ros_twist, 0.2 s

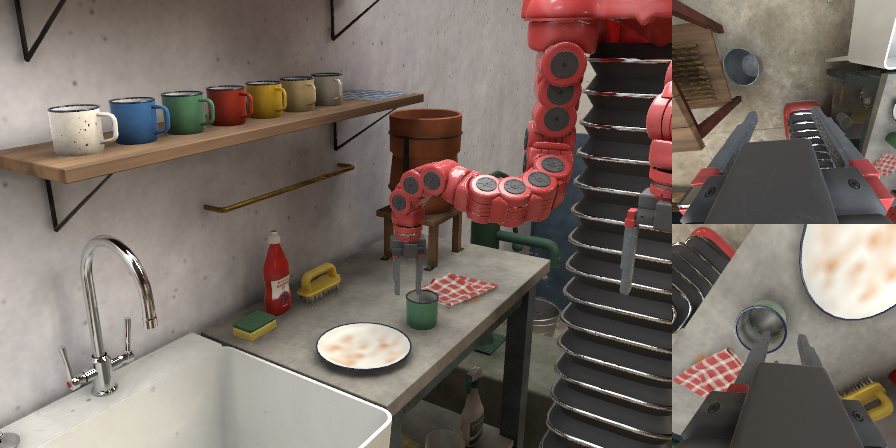R 302 -436 95, -1 0 -100, 64 -77 -1, 41. L 655 169 373, 0 0 -100, 0 -100 0, 80. Camera 1536 290 735, -75 -58 -31, -60 80 -2

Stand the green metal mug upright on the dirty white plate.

right_twist: {linear: {x: 0.004, y: -0.001, z: -0.088}, angular: {x: 0.00, y: 0.00, z: 0.00}}
right_gripper: {position: 0.041}
left_twist: {linear: {x: 0.000, y: 0.000, z: 0.000}, angular: {x: 0.00, y: 0.00, z: 0.00}}
left_gripper: {position: 0.080}
